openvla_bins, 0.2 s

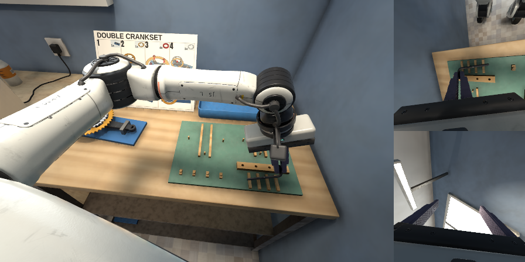R 134 -505 -251, -41 -85 33, 15 30 94, 128. L 225 99 460, 37 65 67, -92 19 33, 6. Base. Head 22 48. Camera 1359, 0 -67 -74

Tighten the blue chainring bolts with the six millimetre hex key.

128 128 128 128 128 128 255 128 128 128 128 128 128 14 128 128 128 128 128
